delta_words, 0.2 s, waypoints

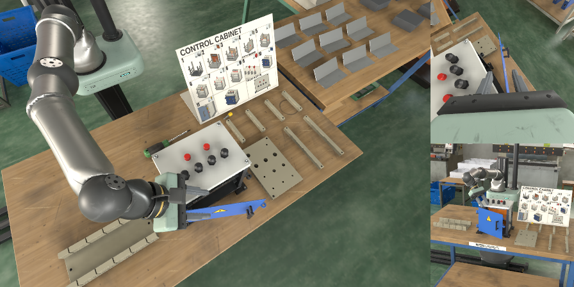R -19 511 112, 69 71 11, 9 7 -99, 43. Base. Camera 750, 2 88 47, 100 -2 0

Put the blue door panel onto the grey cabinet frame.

R right 8 up 14 away 10 tipaway 14 cw 11 tipright 4 open 29 B500500500
